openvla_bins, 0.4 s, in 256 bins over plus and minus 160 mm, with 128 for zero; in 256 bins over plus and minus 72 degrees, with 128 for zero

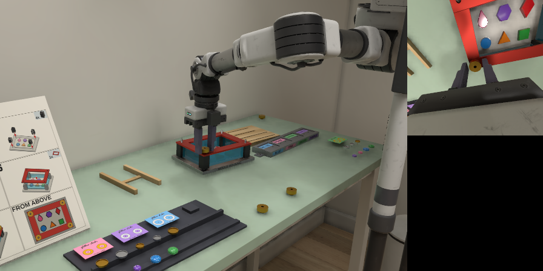R 3 34 1245, -3 95 32, 79 -17 59, 33. Base. Camera 499, 3 -95 -32

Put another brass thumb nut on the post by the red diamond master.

128 122 126 128 128 128 92 128 128 128
